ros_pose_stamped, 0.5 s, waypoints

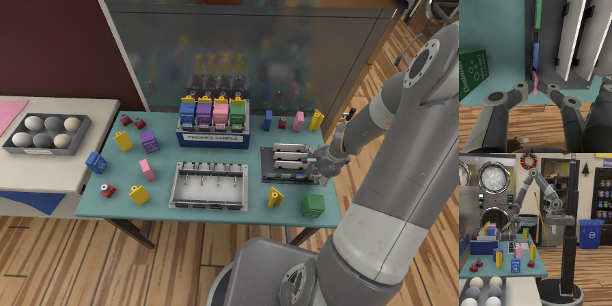R 515 -49 911, 10 3 -99, 97 22 11, 2, tips 0 -14 176, 30 124 158, 0 12 178, -30 124 158. Base. Head 15 56. Camera 8 175 1704, 54 15 -83, 27 -96 0
pose: {position: {x: 0.5146, y: -0.0493, z: 0.9111}, orientation: {x: 0.622, y: 0.781, z: 0.044, w: 0.031}}
gripper: {position: 0.0023}
thumb: {thumb_x: 0.0000, thumb_y: -0.0140, thumb_z: 0.1760}
index: {index_x: 0.0303, index_y: 0.1240, index_z: 0.1576}
middle: {middle_x: 0.0000, middle_y: 0.0116, middle_z: 0.1782}
ring: {ring_x: -0.0303, ring_y: 0.1240, ring_z: 0.1576}
base: {forward: 0.0000, left: 0.0000, turn_left: 0.000}
head: {pan: 0.270, tilt: 0.978}

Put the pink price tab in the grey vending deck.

pose: {position: {x: 0.5146, y: -0.0487, z: 0.9389}, orientation: {x: 0.622, y: 0.781, z: 0.044, w: 0.031}}
gripper: {position: 0.0000}
thumb: {thumb_x: 0.0000, thumb_y: -0.0030, thumb_z: 0.1710}
index: {index_x: 0.0303, index_y: 0.1095, index_z: 0.1691}
middle: {middle_x: 0.0000, middle_y: -0.0054, middle_z: 0.1702}
ring: {ring_x: -0.0303, ring_y: 0.1095, ring_z: 0.1691}
